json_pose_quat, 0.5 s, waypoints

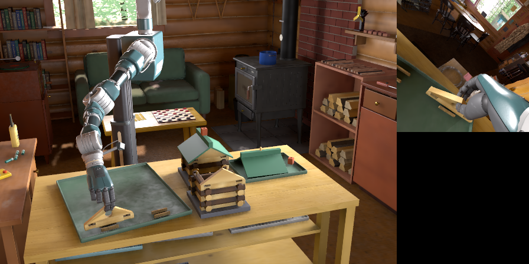R 112 -860 90, 0 0 -100, 58 -82 1, 9, tips 16 35 125, 24 59 125, 6 59 126, -10 42 56, -22 41 51. Base. Camera 612 -2088 810, -14 93 -34, 99 14 -2
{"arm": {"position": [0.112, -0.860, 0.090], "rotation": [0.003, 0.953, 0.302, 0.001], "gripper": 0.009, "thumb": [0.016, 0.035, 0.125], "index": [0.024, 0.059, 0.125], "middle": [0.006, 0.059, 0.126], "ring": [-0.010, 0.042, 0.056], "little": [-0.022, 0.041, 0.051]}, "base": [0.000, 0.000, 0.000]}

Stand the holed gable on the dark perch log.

{"arm": {"position": [0.115, -0.858, 0.145], "gripper": 0.000, "thumb": [0.017, 0.052, 0.119], "index": [0.023, 0.050, 0.123], "middle": [0.006, 0.049, 0.121], "little": [-0.021, 0.040, 0.052]}}
